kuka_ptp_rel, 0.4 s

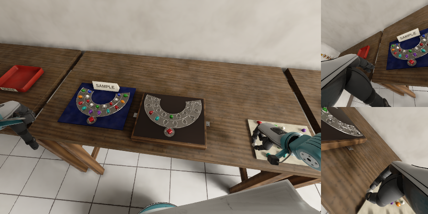R joints -46 43 24 132 26 -51 32, 282 -414 51, 1 -1 -100, 98 -18 2, 4, tips 15 32 124, 16 58 126, 6 44 72. L joints 53 70 -57 138 38 -90 81, 412 302 199, 2 1 -100, -94 -34 -2, 96, tips 15 12 123, 21 -106 124, 4 -106 125. Torso joints 366. Base. Head -12 53. Camera 121 -16 594, 59 -13 -80, -21 -98 0

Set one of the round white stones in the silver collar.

R: PTP_REL {A1 20.24, A2 5.45, A3 -17.74, A4 2.60, A5 -2.67, A6 -11.82, A7 3.47}
R: GRIP(1.2)
L: PTP_REL {A1 0.00, A2 0.06, A3 0.02, A4 0.08, A5 0.03, A6 0.00, A7 0.03}
